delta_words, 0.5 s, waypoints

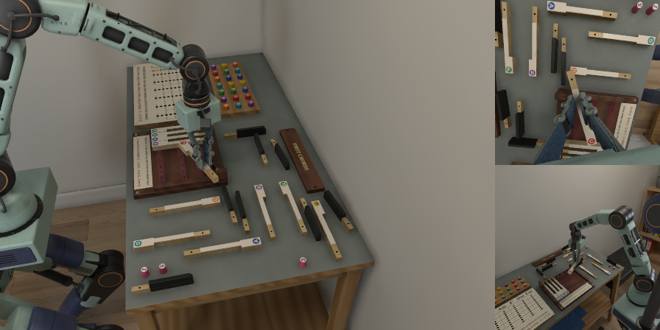R -125 720 849, 1 100 -1, -84 0 -55, 12. Base. Camera 839, -1 66 75, 100 1 0

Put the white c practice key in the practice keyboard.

R left 37 down 2 away 123 ccw 48 close 12 B500500500
